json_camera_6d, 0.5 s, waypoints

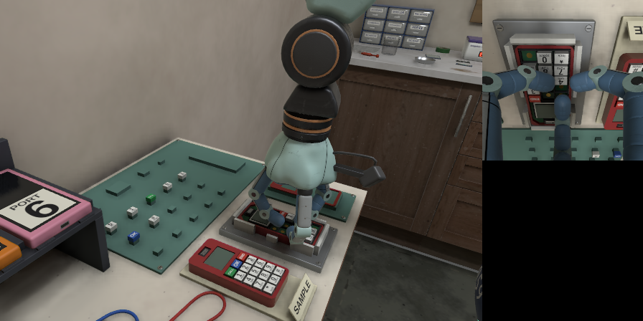R 70 98 509, -6 88 46, -83 21 -51, 18, tips 0 -17 133, 15 8 133, -15 9 133. Base. Camera 345, 6 -88 -46
{"arm": {"position": [0.070, 0.098, 0.509], "rotation": [0.550, 0.419, -0.722, -0.833, 0.208, -0.513], "gripper": 0.018, "thumb": [0.000, -0.017, 0.133], "index": [0.015, 0.008, 0.133], "middle": [-0.015, 0.009, 0.133]}, "base": [0.000, 0.000, 0.000]}

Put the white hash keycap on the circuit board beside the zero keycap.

{"arm": {"position": [-0.096, 0.075, 0.519], "rotation": [0.550, 0.419, -0.722, -0.833, 0.208, -0.514], "gripper": 0.019, "thumb": [0.000, -0.018, 0.133], "index": [0.014, 0.008, 0.133], "middle": [-0.015, 0.009, 0.133]}, "base": [0.000, 0.000, 0.000]}
